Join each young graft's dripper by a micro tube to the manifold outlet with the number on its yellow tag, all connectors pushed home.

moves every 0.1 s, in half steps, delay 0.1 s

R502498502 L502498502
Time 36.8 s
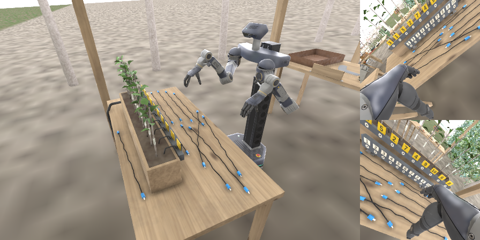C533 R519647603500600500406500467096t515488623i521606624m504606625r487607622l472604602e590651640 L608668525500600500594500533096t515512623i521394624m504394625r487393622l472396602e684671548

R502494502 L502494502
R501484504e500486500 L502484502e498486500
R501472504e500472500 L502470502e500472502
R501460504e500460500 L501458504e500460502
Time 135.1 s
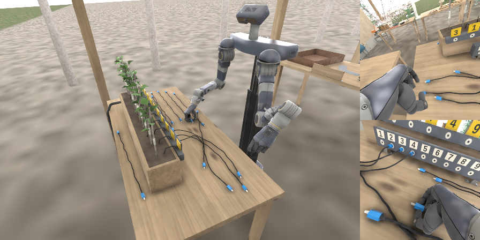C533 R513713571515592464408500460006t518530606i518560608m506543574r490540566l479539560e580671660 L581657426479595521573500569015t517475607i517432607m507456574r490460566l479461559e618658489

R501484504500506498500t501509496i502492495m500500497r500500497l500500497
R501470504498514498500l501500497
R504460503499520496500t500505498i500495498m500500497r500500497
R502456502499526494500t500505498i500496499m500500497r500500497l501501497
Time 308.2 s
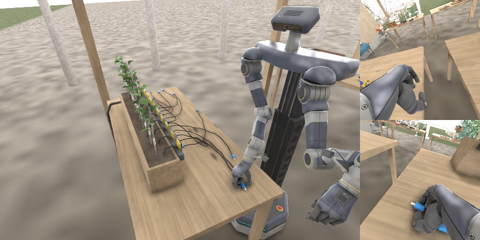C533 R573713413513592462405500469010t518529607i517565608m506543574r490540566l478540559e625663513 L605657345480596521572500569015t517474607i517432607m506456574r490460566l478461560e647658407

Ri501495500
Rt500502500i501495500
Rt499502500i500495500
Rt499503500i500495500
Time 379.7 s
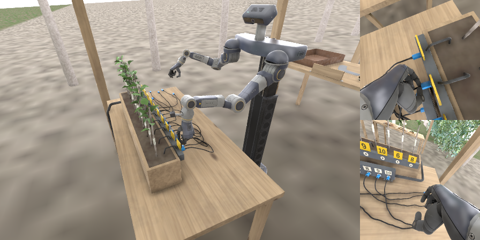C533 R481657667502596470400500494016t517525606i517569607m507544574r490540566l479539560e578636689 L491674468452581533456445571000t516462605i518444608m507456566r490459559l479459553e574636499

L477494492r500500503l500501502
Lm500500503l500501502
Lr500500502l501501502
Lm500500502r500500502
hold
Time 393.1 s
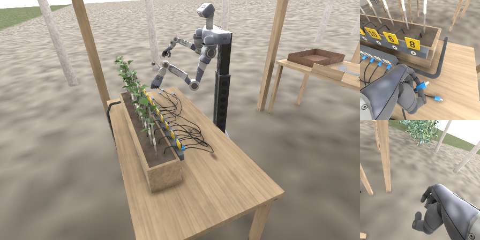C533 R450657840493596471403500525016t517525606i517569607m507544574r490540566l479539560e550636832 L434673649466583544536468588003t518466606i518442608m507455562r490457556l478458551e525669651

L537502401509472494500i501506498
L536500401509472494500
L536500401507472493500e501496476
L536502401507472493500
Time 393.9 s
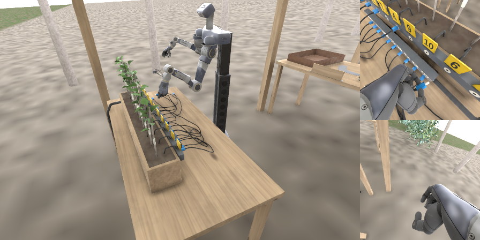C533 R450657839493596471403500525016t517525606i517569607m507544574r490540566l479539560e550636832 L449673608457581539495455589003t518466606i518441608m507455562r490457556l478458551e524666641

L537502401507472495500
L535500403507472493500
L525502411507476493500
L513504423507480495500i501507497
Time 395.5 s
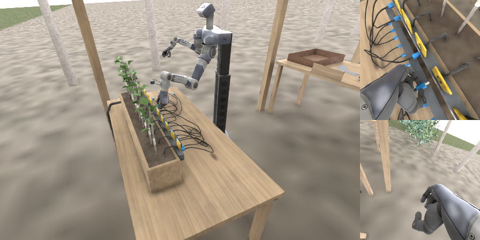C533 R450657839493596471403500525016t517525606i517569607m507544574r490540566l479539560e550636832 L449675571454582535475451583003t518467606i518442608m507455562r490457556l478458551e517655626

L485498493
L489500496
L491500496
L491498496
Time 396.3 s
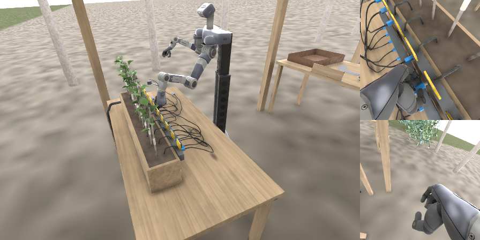C533 R450657839493596471403500524016t517525606i517569607m507544574r490540566l479539560e550636832 L445675570454582534475451583003t517466606i519442608m507455562r490457556l478458551e515652625

Lt503488494i502512493
Lt503487494i503513493
hold
L496498499t504479487i504520486m500501501r500500501l500500501
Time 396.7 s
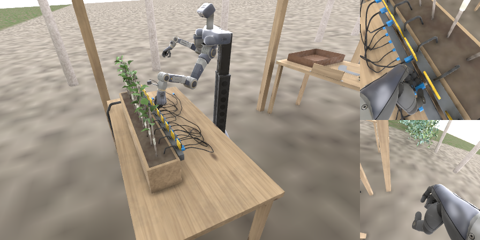C533 R450657839493596471403500525016t517525606i517569607m507544574r490540566l479539560e550636832 L445675570454582534475451583003t517466606i521442608m507455562r490457556l478458551e515652625

L496496501t505470477i503528476
L493496503t507469475i504529473m500500501
L491494502t507468475i506530473r500500499
L490494500i507530473l500500499
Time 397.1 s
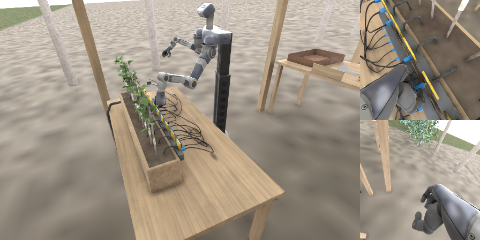C533 R450657840493596471403500525016t517525606i517569607m507544574r490540566l479539560e550636832 L444675571454582534475451583001t516463605i518440608m507455563r490457557l478458552e514652625

L486494497t507471478i508531473
L485494495i508533472m500500499
hold
hold
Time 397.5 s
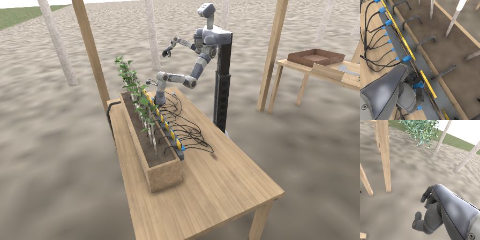C533 R450657839493596471403500524016t517525606i517569607m507544574r490540566l479539560e549636832 L444675571454582535474451583000t515461605i518439608m507455562r490457556l478458551e513651624

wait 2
Lt507472477i508533473
L493496497t504484490i504520489
L498498498t501500500i500501500
L500498498t500502500i500499500
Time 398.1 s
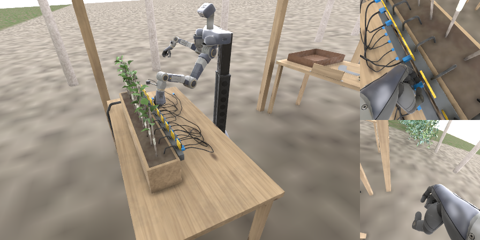C533 R450657839493596471403500525016t517525606i517569607m507544574r490540566l479539560e550636832 L444675570454582534474451583000t515462605i518439608m507455562r490457556l478458551e514652625

Lt500502500i500497500
L504500501502498498500t500503501i500497500
L515500505507490495500t501506501i500497499m500501503r500501502l500501501
L523498507509486494500t502508501m500501506r500503503l501503503
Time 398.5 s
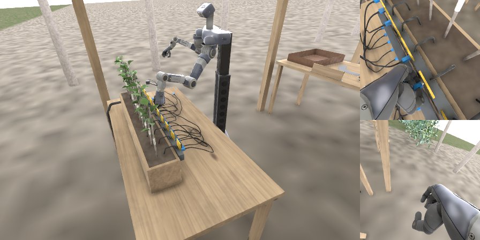C533 R449658839493596472403500525016t517525606i517569607m507544574r490540566l479539560e550636832 L444675571454582535471449581006t515466605i518435608m507455563r490458556l478458551e513651625

L524498505509486494500t502505501i500500499m500500507r500502506l500501504
L522498504509484494500i500501500m500500506r500501504l501501503
L520500504507484493500t501500500m500500506r500500503l501500506
L515500505505488495500t501500500r500500502
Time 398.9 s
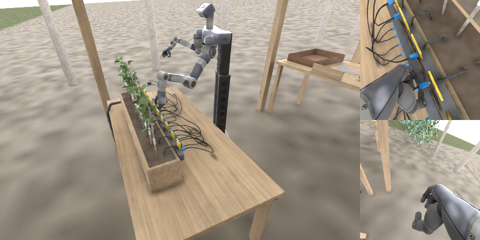C533 R450657839493596471403500525016t517525606i517569607m507544574r490540566l479539560e550636832 L449675572453582534459446574011t517471606i518435608m507456571r490460561l478460556e513651625

Lr500500502
Lr500500502
Lr500500502
Lr500500502
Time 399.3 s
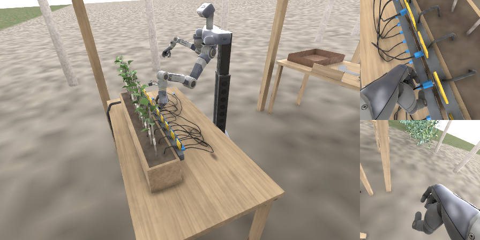C533 R450657839493596471403500525016t517525606i517569607m507544574r490540566l479539560e550636832 L450675572454582534457446572011t517471606i518435608m507456574r490460565l479460559e513651625

Lt500495500i500505500m500500501r500500502
hold
Li500505500
Li501505500
L502498498502500500500t500499500
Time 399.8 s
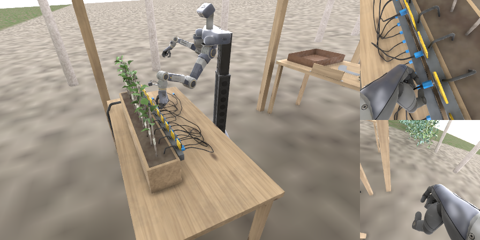C533 R450657839493596471403500525016t517525606i517569607m507544574r490540566l479539560e550636832 L450675572454582534457446572003t517466606i518441608m507456574r490460566l479460559e513651625

Lt500499500
Lt500497500i500501500
Lt500501500
Lt501496497i501506497m500500498r500500499l500500499
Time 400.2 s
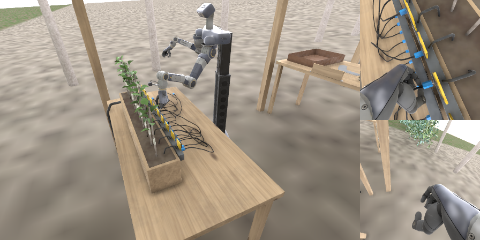C533 R450657839493596471403500525016t517525606i517569607m507544574r490540566l479539560e550636832 L450675572454581535457445572000t517465606i519443608m507456574r490460566l479460559e513651625

Lt500498500i500501500m499500500r499500500l500501500
Lt501495498i501505498m500500499r500500499l500500499
L498500498t501491496i501508496m500500497r500500497l500500497
L494500497t501492496i501507496l501500497
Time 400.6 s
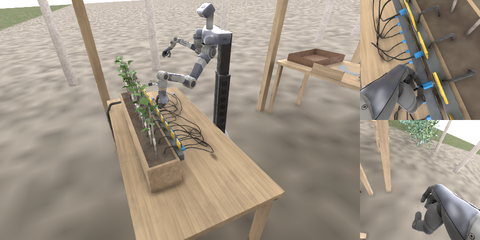C533 R450657839493596471403500524016t517525606i517569607m507544574r490540566l479539560e550636832 L449675572454581535457445572000t517463606i519445607m507456572r490460564l478461557e513651624

L489496496t501493496m500500497r500500497l501499497
L485492495t501495497i501506497m500500497r500500497l501499498
L482488497t502496498i501504498m500500497l500499498
L478488498t502497499m500500497r500500497l500500498
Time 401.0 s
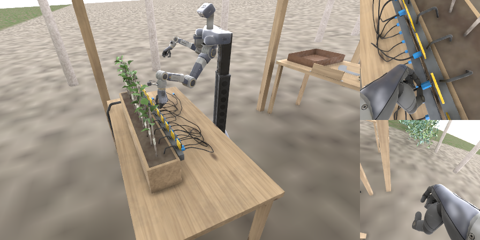C533 R450657839493596471403500524016t517525606i517569607m507544574r490540566l479539560e550636832 L448674572454582535456445571000t517462605i519444608m507456568r490460561l479460555e511649624

L472488497t501498500i500503499m500500497r500499498l500500498
L471490494t501500500
L471490492i501504499m500500501r500499500l500500501
L471494492r500499502l500500502
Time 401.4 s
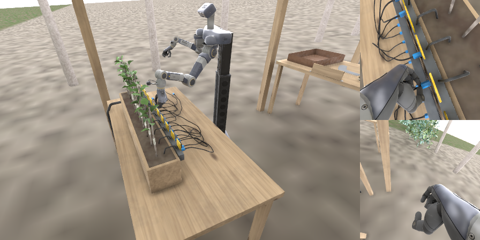C533 R451657840493596471403500524016t517525606i517569607m507544574r490540566l479539560e549636832 L447673572454582535456445571000t517461605i518441610m507456566r490459559l479460553e510647623

Lt501502501i501505497m500500503
Lm500500503r500500503l500501502
hold
Lt501500501i501508497
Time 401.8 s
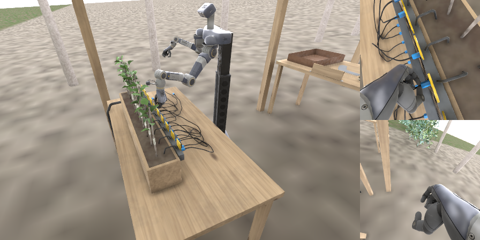C533 R451657840493596471403500524016t517525606i517569607m507544574r490540566l479539560e549636832 L447673572454582535456445571000t516461604i518440609m507456570r490459562l478461556e510647623

Lt502497499i502510495m500500499r500500499l501499499
Lt502494498i502513494m500500497r500500497l501499498
L482496497t502496498i502511494m500500498r500500498
L496498499t501505502i501503496m500500501r500500501l500501501
L508490500t500514503i499494498m499499504r500502503l501502503
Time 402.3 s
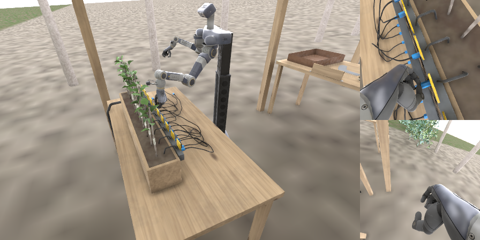C533 R450657839493596472403500525016t517525606i517569607m507544574r490540566l479539560e550636832 L447673572454582535457445571000t517459604i518441608m507456569r491459561l479460555e510648623

L519474498498504502500t500516503i499490499r500502504
L535462501496508501500t500514502i499489500m500500502l500501502
L551456510495512503500t500507501i499494500m500500502l500500502
L554462525493516505500i500499500m500501503r500499501
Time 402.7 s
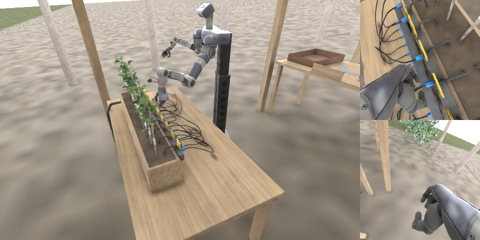C533 R450657840493596471403500525016t517525606i517569607m507544574r490540566l479539560e550636832 L455665573454582535463447576017t517475607i517431607m506456572r491461564l479462558e513650623

L545470543491520504500
L528482565491522504500r500499501l500499501
L513492582491522504500e524538533
L502500594491524504500e525538539
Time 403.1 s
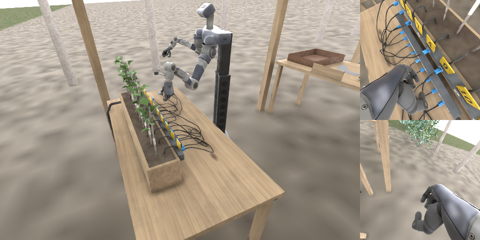C533 R450657839493596472403500525016t517525606i517569607m507544574r490540566l479539560e550636832 L460662586457583535476451584016t517475607i517432608m506456574r491460565l479461559e519658629

L499504602491524504500e524534545
L496506605491524504500t500499500e523532547
L494508603491524504500
L492508602491524504500
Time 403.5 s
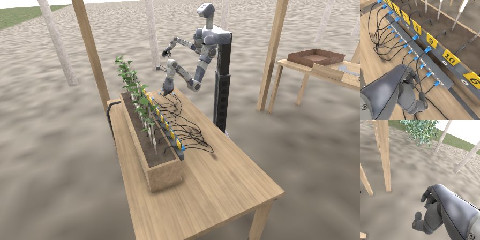C533 R450657840493596471403500525016t517525606i517569607m507544574r490540566l479539560e550636832 L459663612461585536495459591015t517475607i517432608m506456574r491460566l479461559e524666639

L492506602491524504500
L494506603491524504500
L494506603491522506500
L495506601491522506500
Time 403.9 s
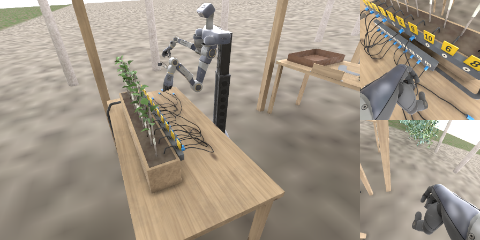C533 R450658840493596471403500525016t517525606i517569607m507544574r490540566l479539560e550636832 L457665635464586536513466593015t517475607i517432608m506456574r491460566l479461559e530670648

L494506603491524504500
L494506603491524504500
L495508601491524506500
L495508601491524506500
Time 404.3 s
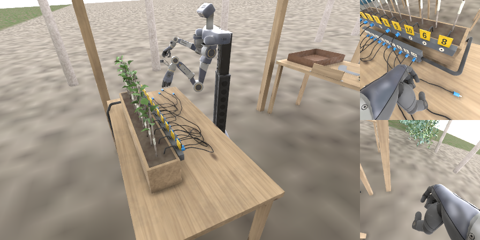C533 R450658840493596471403500525016t517525606i517569607m507544574r490540566l479539560e550636832 L455667658467588535531474592015t517474607i517432608m506456574r491460566l479461559e533672654

L494506603491524504500e496500509
L494506603491522504500e489498506
L493506600491522504500
L495508601491524504500
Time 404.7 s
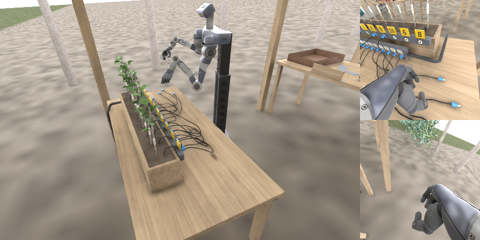C533 R450658840493596471403500525016t517525606i517569607m507544574r490540566l479539560e550636832 L454668678470589534545482587015t517474607i517432608m506456574r491460566l479461559e531672656

L495514599491524506500
L496524595491524506500
L495534589493524505500
L495548580491524504500
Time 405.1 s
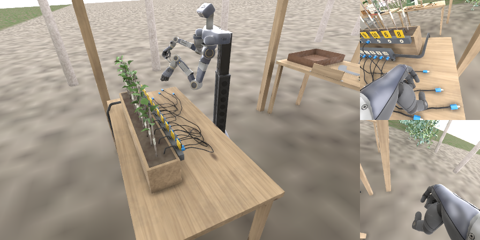C533 R450657840493596471403500525016t517525606i517569607m507544574r490540566l479539560e550636832 L452675702473591532563491577015t517474607i517432608m506456574r491460566l479461559e529671660

L496562575491522506500
L499570567493522507500
L499570557493520505500
L498566544493514503500
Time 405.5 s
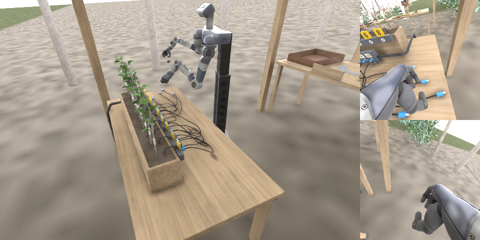C533 R450657840493596471403500525016t517525606i517569607m507544574r490540566l479539560e550636832 L451688715475592530573498568015t517474607i517432608m506456574r491460566l479461559e531672661

L498562530497510504500
L501550516500506502500
L503532505
L502516498
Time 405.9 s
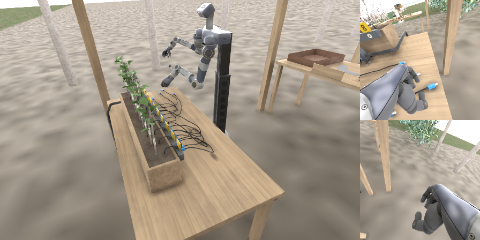C533 R450657840493596471403500525016t517525606i517569607m507544574r490540566l479539560e550636832 L451699720475592530577500564015t517474607i517432608m506456574r491460566l479461559e533672662

L503506496500500500500
L502500498
hold
hold
L478522510e473490503
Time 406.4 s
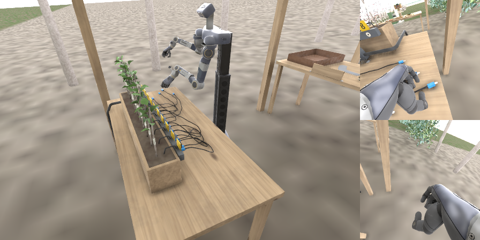C533 R450658840493596471403500525016t517525606i517569607m507544574r490540566l479539560e550636832 L451700720475592530577500564015t517474607i517432608m506456574r491460566l479461559e533672662

L455546520
L460550515
L478544510500498500500
L491534504
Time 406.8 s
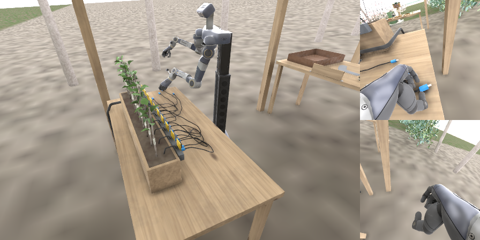C533 R449658840493596471403500525016t517525606i517569607m507544574r490540566l479539560e550636832 L443712724475592529576500565015t517474607i517432608m506456574r491460566l479461559e526670664

L500526500
L503514496
hold
L503506496500500500500t499501500
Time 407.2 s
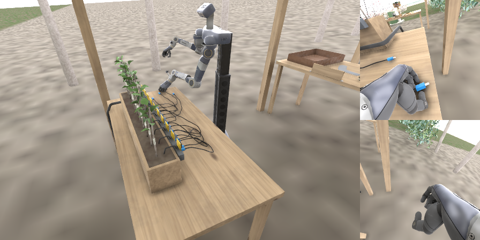C533 R450657840493596471403500525016t517525606i517569607m507544574r490540566l479539560e550636832 L443713724475592530576500565015t518474606i517432608m506456574r491460566l479461559e526670664

hold
L503504496t499497500i500504500
L503502496t500496501
Li500505501
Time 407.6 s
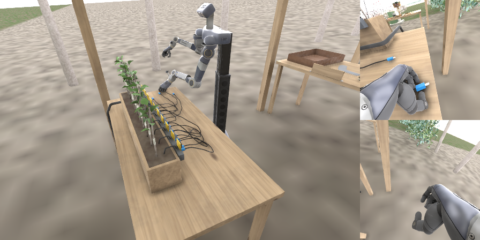C533 R450658840493596471403500525016t517525606i517569607m507544574r490540566l479539560e550636832 L443713724475592530576500565012t518473606i517435608m506456574r491460566l479461559e526670664

L503500496t500496500i501505500
Li501505500
L502502498i501505500
Lt499498500i500505500
